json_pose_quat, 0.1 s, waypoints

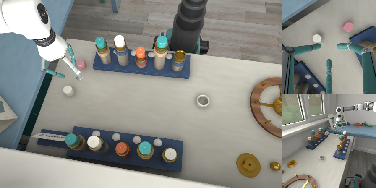R 493 -454 123, -1 1 -100, -52 86 1, 52, tips 0 -32 200, 27 16 199, -28 16 199. Base. Camera 812 -128 779, -38 -8 -92, -14 99 -3
{"arm": {"position": [0.493, -0.454, 0.123], "rotation": [0.003, 0.268, -0.963, -0.005], "gripper": 0.052, "thumb": [0.000, -0.032, 0.200], "index": [0.027, 0.016, 0.199], "middle": [-0.028, 0.016, 0.199]}, "base": [0.000, 0.000, 0.000]}

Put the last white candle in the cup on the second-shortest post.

{"arm": {"position": [0.516, -0.483, 0.094], "rotation": [-0.001, 0.268, -0.963, 0.001], "gripper": 0.050, "index": [0.028, 0.017, 0.199], "middle": [-0.028, 0.017, 0.199]}}
